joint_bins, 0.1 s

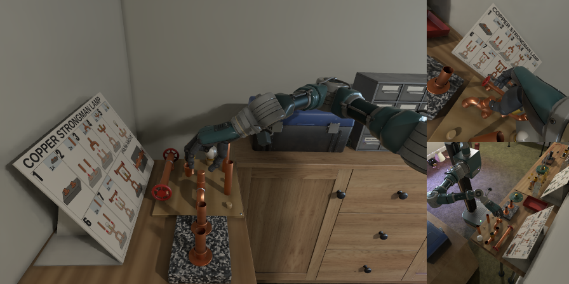R joints 107 81 -102 121 51 -57 53, 549 -323 950, 29 -9 -95, 95 -4 30, 38, tips 15 20 124, 23 73 126, 6 74 125, -10 40 66, -21 39 59. Torso joints 574. Base. Camera 592 259 1327, -11 -88 -46, -99 11 3

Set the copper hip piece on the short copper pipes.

126 129 127 128 127 130 128 103 128 128 128 128 128 128 128 128 128 128 128 128 128 128 128 128 128 128 128
